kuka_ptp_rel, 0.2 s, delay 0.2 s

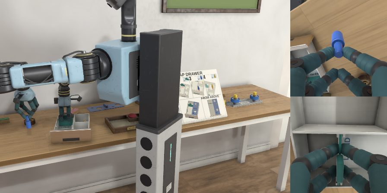R joints 78 13 -104 73 84 -70 -72, 490 -19 45, -2 3 -100, -70 71 3, 0, tips 19 -5 131, 19 8 130, -19 7 130, -19 -6 130. L joints 85 62 -94 112 -94 73 80, 461 220 161, 9 -15 -98, 87 50 0, 7, tips 19 12 131, 19 -12 130, -19 -6 131, -19 5 131. Torso joints 655. Base. Camera -656 981 669, 51 -80 -32, -84 -54 2

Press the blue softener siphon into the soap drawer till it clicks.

R: GRIP(4.1)
R: SET_thumb({thumb_x 0.0, thumb_y -6.3, thumb_z 0.9})
R: SET_index({index_x 0.0, index_y 7.3, index_z 1.4})
R: SET_middle({middle_x 0.0, middle_y 7.3, middle_z 1.5})
R: SET_ring({ring_x 0.0, ring_y -7.3, ring_z 1.4})
L: GRIP(0.0)
